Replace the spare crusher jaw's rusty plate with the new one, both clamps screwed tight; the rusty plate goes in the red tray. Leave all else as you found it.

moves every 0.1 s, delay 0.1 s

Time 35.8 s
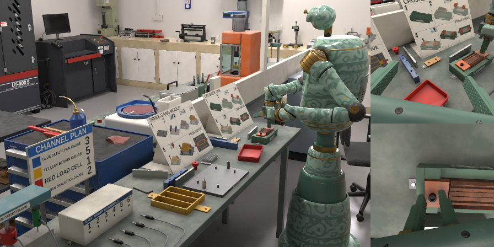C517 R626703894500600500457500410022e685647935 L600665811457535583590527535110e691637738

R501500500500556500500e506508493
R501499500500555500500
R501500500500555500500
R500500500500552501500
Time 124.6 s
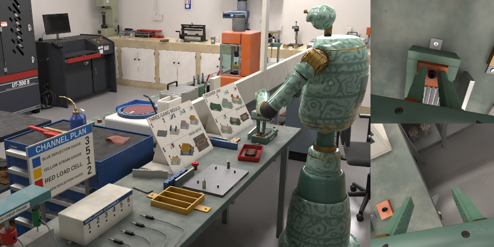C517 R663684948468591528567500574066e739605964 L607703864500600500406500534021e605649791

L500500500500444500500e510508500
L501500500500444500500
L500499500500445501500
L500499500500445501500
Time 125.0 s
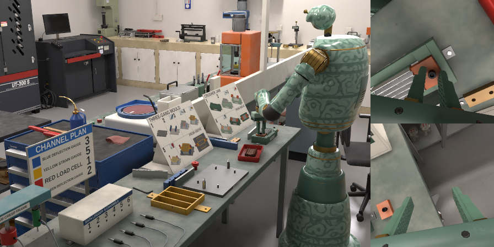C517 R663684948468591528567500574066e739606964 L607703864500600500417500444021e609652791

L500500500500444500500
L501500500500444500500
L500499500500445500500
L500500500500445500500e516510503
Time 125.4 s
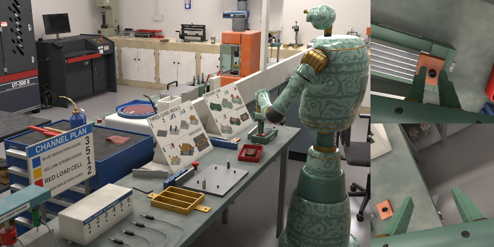C517 R663684948468590529567500574066e739606964 L607704864500600500476500403021e613655792

L500500500500444501500
L500500500500448501500
L500499500500468500500
L501500499500489500500
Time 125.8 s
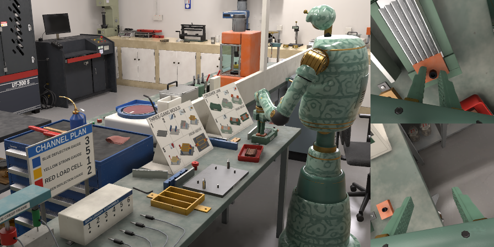C517 R663684948468590529567500574066e739606964 L607704864500600500551500414021e620658793

hold
hold
L500499500500523500479
L500499500500546500500
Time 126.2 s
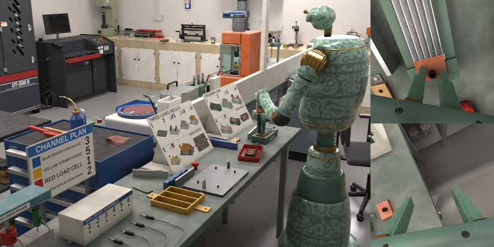C517 R663684948468590529567500574066e739606964 L607704863500600500551500414021e619658793

L499500500500555500500
L499500500500556500500
L499500500500556500500
L500500500500556500500
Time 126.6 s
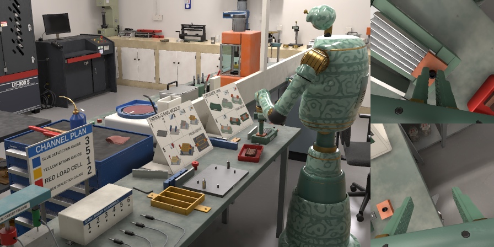C517 R663684948468590529567500574066e739606964 L607704863500600500471500404012e612654792

L500500500500556500500
L500500500500555499500
L500500500499555499500
L500500500500556500500
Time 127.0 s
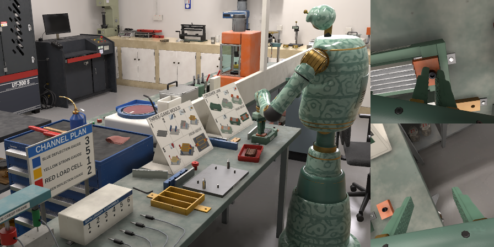C517 R663684948468590529567500574066e739606964 L607704864500600500410500457012e607651792

L500500500500556500500e494495500
L500500500500555500500
L500500500500555500500
L500500500500556500500
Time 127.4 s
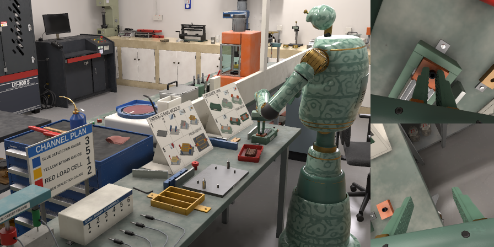C517 R663684948468590529567500574066e739606964 L607704864500600500407500538012e603648792

L500500500500556500500
L500500500500555500500
L500500500500555500500e496496500
L500500500500556499500
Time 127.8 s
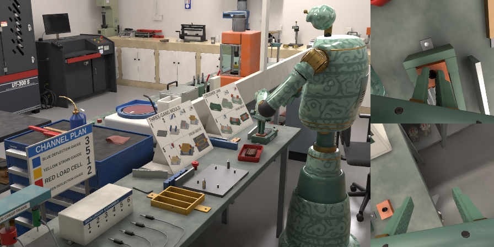C517 R663684948468590529567500574066e739606964 L607704864500600500466500594012e601646792

L500500500500556499500
L500500499500556500500
L500500499500555500500
L500500499500555500500e497497500
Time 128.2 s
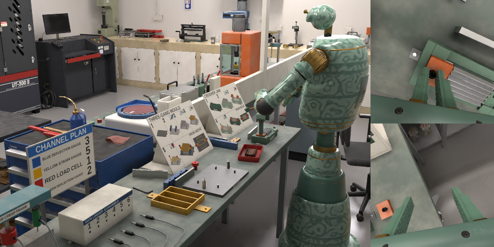C517 R663684948468590529567500574066e739606964 L607704864500600500548500588012e598643792

L500500499500556500500
L500500499500556500500
L500500499500555499500
L500501499500555499500
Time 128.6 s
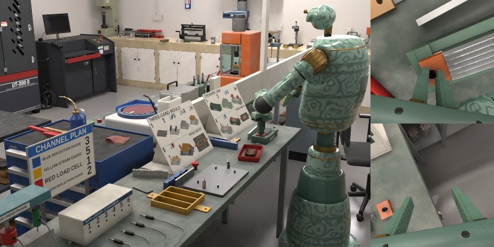C517 R663684948468590528567500574066e739606964 L607704864500600500599500513012e596641793

L500501499500556500500
L500501499500552500500e498498501
L500500499500532500500
L500500499500511500500
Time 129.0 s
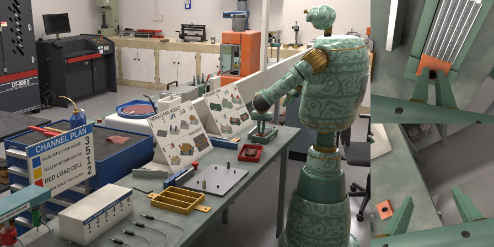C517 R663684948468591528567500574066e739606964 L607704864500600500586500449012e595640793

hold
hold
L500500499499478500510
L500500499500456500509
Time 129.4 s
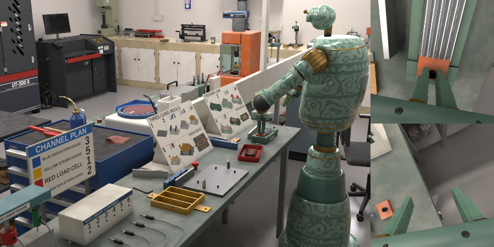C517 R663684948468590528567500574066e739606964 L607704864500600500590500456016e595640793

L500500500500448500500
L500500500500448500500
L500500500500448500500e506507499
L500500500500447501500
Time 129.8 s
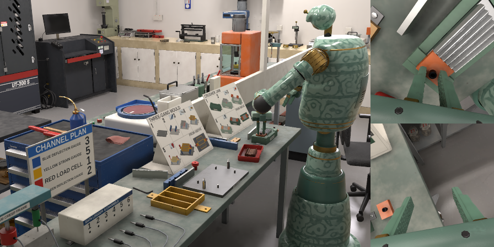C517 R663684948468591528567500574066e739606964 L607704864500600500595500533021e597642792

L500499500500448501500
L501499500500448500500
L501500500500448500500
L500500500500448501500
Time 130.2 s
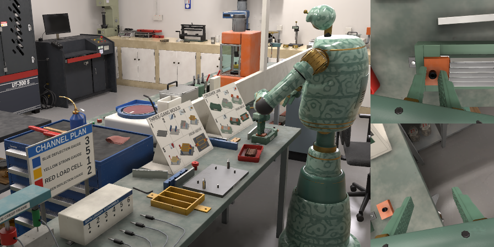C517 R663684948468590529567500574066e739606964 L607704864500600500544500590021e599644792

L500500500500447501500
L500500500500448500500e507507500
L500499500500448500500
L501499500500448500500
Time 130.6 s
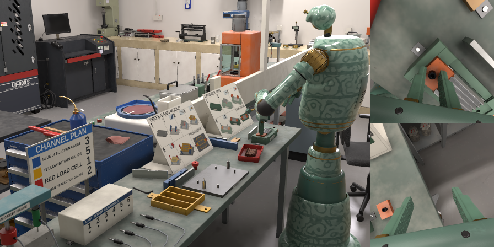C517 R663684948468591528567500574066e739606964 L607704864500600500467500594021e601646792

L500499500500448500500
L500500500500448500500
L500500500500448500500
L500500499499448500500e510507500
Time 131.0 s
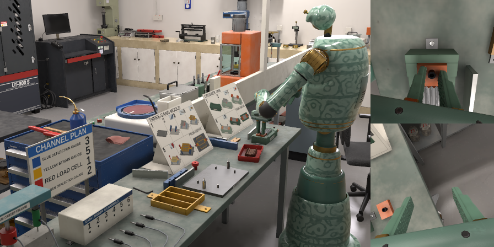C517 R663684948468590529567500574066e739606964 L607704864500600500415500552021e603648791

L500500500500447500500
L501500500500447501500
L501500500500448500500
L500499500500448500500
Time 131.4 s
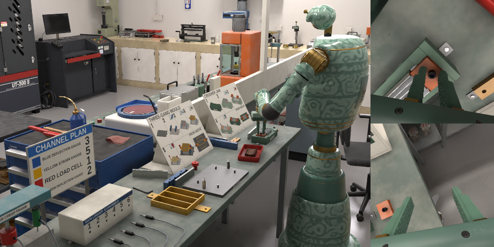C517 R663684948468590529567500574066e739606964 L607704864500600500403500476021e607651791

L500500500500448500500
L500499500500448501500
L500499500500448500500
L500500500500448500500
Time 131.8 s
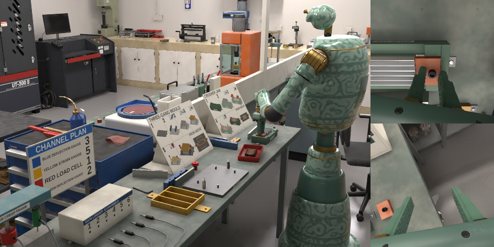C517 R663684948468590528567500574066e739606964 L607704864500600500448500414021e611654792

L500500500500448500500e515509502
L500499500500451501500
L501500499500469500500
hold
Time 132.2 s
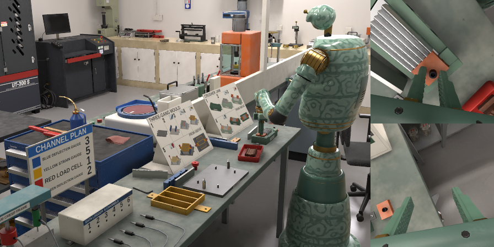C517 R663684948468590528567500574066e739606964 L607704864500600500521500402021e617657792

hold
hold
L500499500500522501479
L500499500500544500500
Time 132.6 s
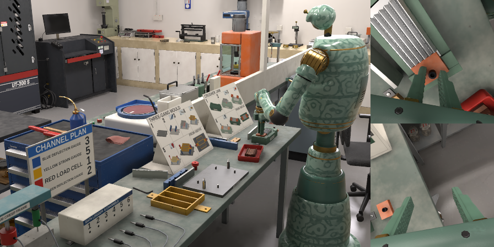C517 R663684948468590529567500574066e739606964 L607704864500600500518500402017e616656792

L500500500500552500500
L500500500500552500500
L500500500500552500500
L500500500500552500500
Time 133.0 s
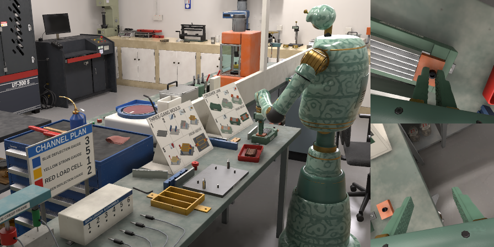C517 R663684948468590529567500574066e739605964 L607704864500600500445500417012e610653791

L500500500500552500500
L500500500499552500500
L500500500499552500500e493495501
L500500500500552500500
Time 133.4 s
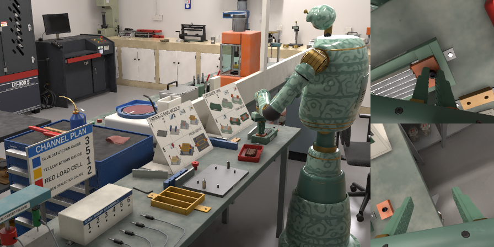C517 R663684948468590529567500574066e739606964 L607704864500600500402500480012e606650792

L500500500500552500500
L500500500500553500500
L500500499500553499500
L500500499500552499500
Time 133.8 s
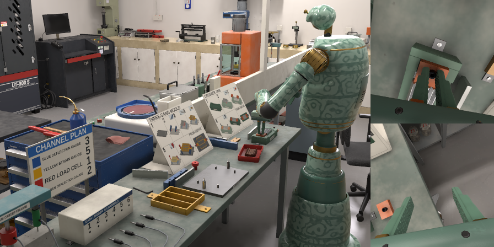C517 R663684948468590529567500574066e739606964 L607704864500600500423500564012e602647792

L500500499500552500500e496497501
L500500499500552500500
L499500500500552500500
L499500500500552500500
